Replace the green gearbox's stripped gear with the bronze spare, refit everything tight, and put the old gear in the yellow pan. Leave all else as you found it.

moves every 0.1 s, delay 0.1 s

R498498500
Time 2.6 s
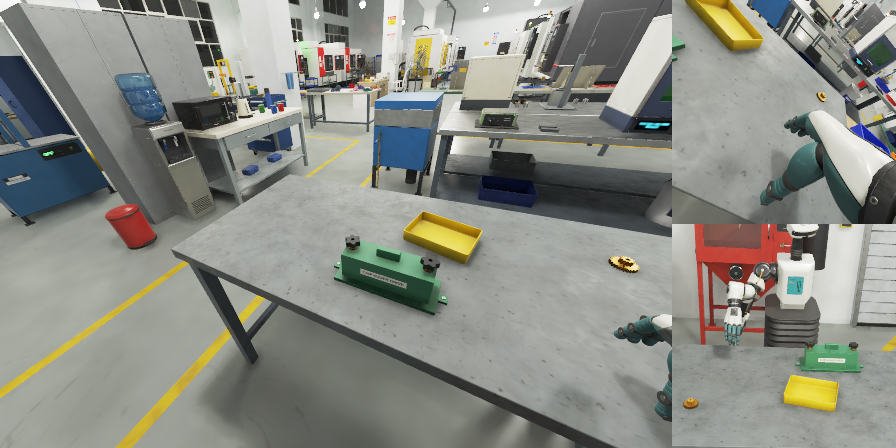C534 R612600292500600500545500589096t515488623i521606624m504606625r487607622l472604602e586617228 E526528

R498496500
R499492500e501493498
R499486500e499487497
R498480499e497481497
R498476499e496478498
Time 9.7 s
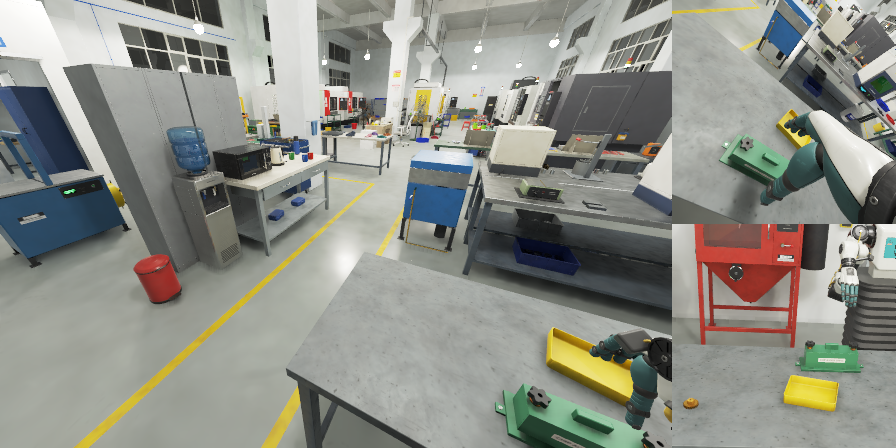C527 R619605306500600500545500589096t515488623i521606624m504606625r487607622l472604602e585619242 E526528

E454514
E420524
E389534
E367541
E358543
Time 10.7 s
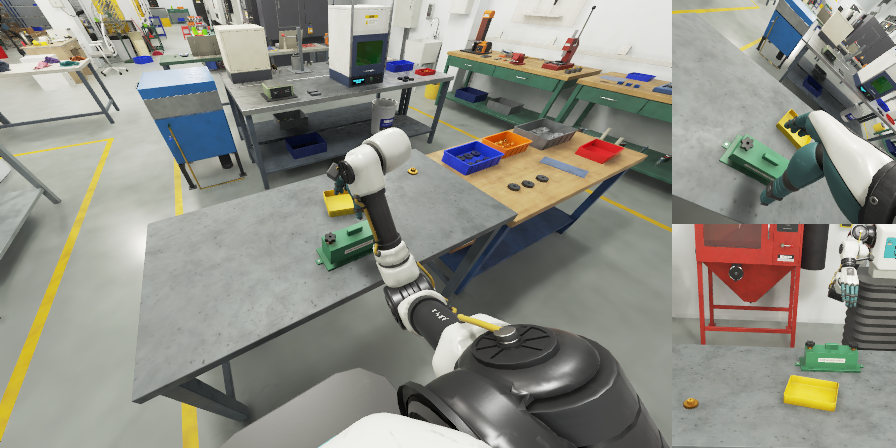C545 R496598375500600500448500585096t515488623i521606624m504606625r487607622l472604602e532613313 E468546

hold
hold
hold
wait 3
Ri499500500m500495500r500499500
Ri497500500m500471496r500482501l500495503
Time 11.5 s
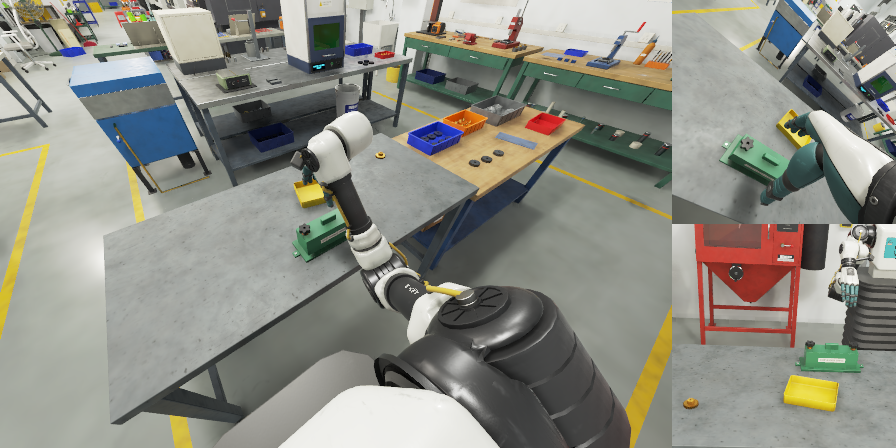C546 R487598375500600500443500582096t515488623i521606624m504605625r487607622l472604602e527613315 E464547

Ri495500500m501446477r501452490l503467506
Ri495500500m502446460r502437461l507440489
Rm502467455r502455449l507441460
Rm501489470r502480459l502469454
Rr501497482l501494468
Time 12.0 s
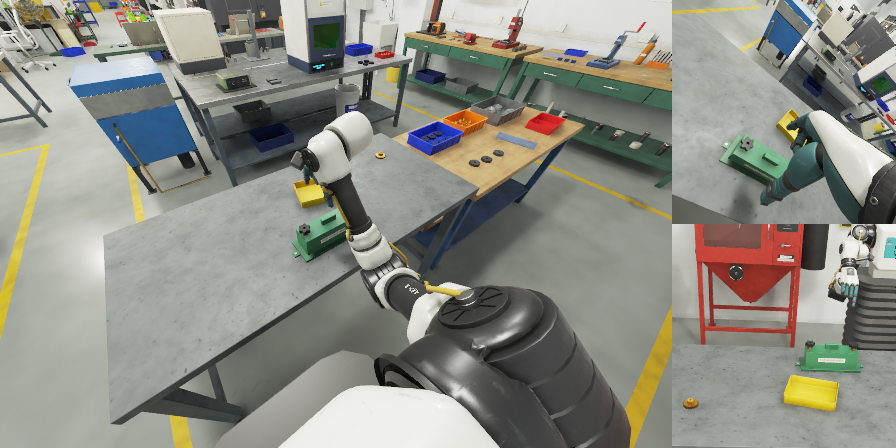C546 R487598375500600500443500582072t515488623i515605624m506544578r490541575l478537572e527613315 E464547

Rr500499496l501501491
Rr500501495l501500496
hold
Rr500500498
Rr500500499
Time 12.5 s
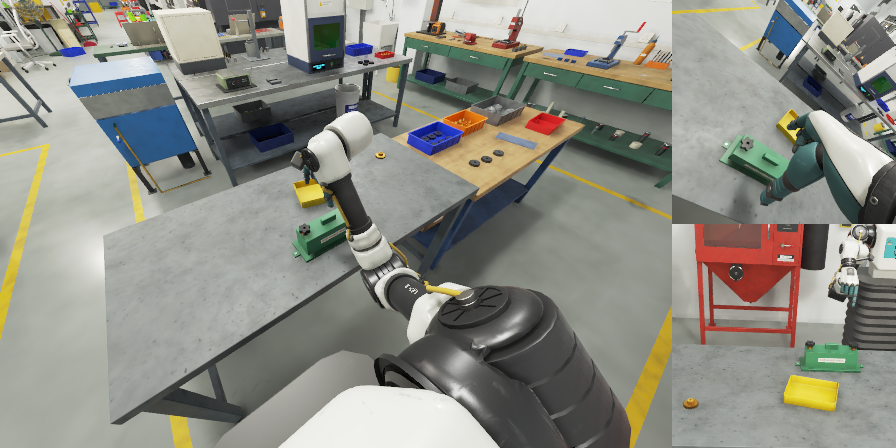C546 R487598375500600500443500582072t515488623i515605624m506544575r490540566l479539560e527613315 E464547

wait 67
R497505500500505500500t500505502i500490502
R494514501500512500500t500512502i500483502
R489526503500520500500t500511501i500484501
R486534504500527499500t500512500i500489500
R485539505500530499500t500509500i500489500
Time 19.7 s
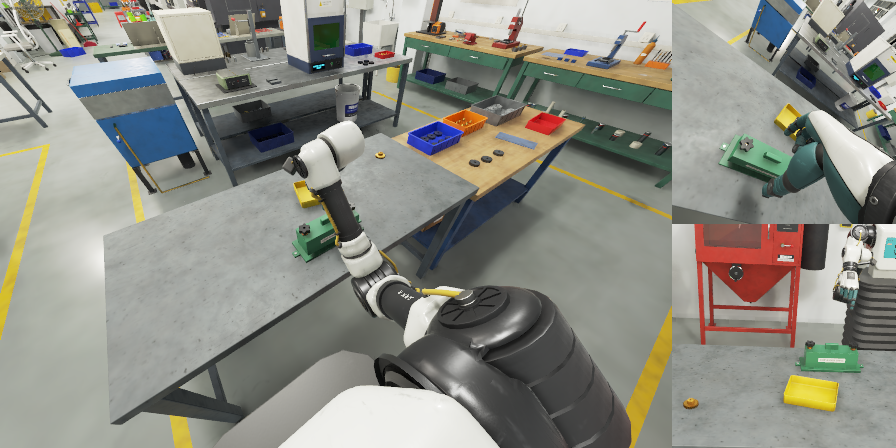C546 R484605377499600500459500591052t515499625i515589626m506544575r490540566l479539560e515617307 E464547

R485541505500531499500t500511500i500488500
R486541506501531499500t500512500
R486540506501532499500t500510500
R486540506501532499500t500499500
R486539506501530499500t500505499i500490498m500500498r500500498l500500499
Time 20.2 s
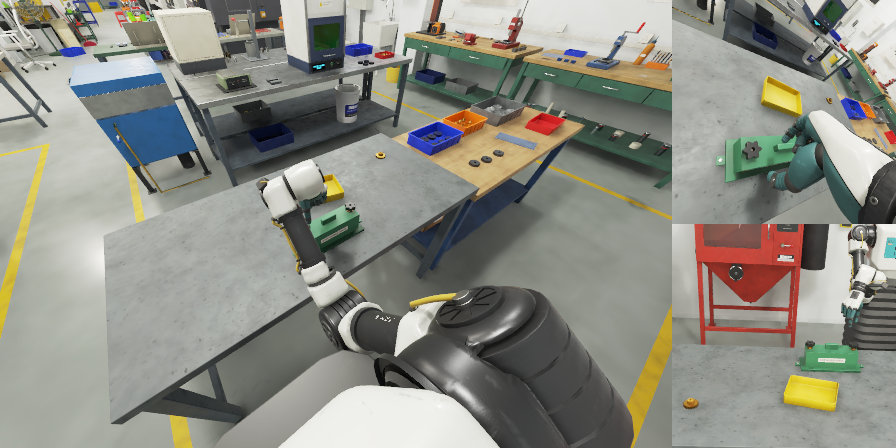C546 R478626380500600499511501599031t515514625i515576625m506544575r490540566l479539560e501620294 E464547

R488532505501525500500t500503500i500499500m500500499r500500499l501500500
R492522503501518500500l501500500
R496510501t500505500i500499500l501500500
R498502499500503500500t500502500i500502500m500500501r500500501l499500500
hold
